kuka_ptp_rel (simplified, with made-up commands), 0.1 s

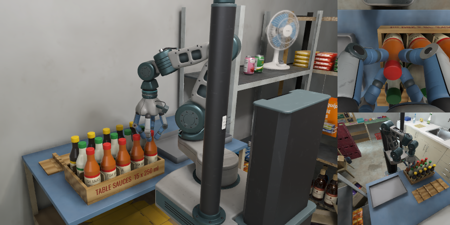R joints 14 -44 -29 146 0 64 -15, 371 51 170, 0 0 -100, 70 72 0, 31, tips 0 -25 157, 24 0 157, 0 25 157, -25 0 156. Torso joints 589. Base. Camera -470 641 613, 73 -60 -32, -63 -78 1

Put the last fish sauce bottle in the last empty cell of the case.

GRIP(40.2)
SET_ring({ring_x 2.7, ring_y 0.0, ring_z -0.1})
